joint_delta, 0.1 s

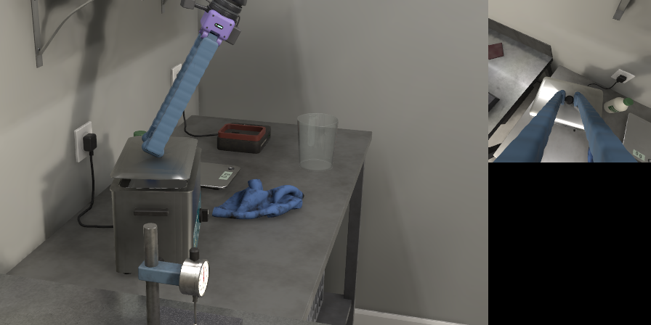R joints -12 37 96 14 20 -22, 923 220 263, 44 17 -88, 37 -93 0, 30. Torso joints 293. Camera 335 1671 794, 24 -90 -35, -96 -26 1

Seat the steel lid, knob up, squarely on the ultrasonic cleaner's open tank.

R503509501511491487470
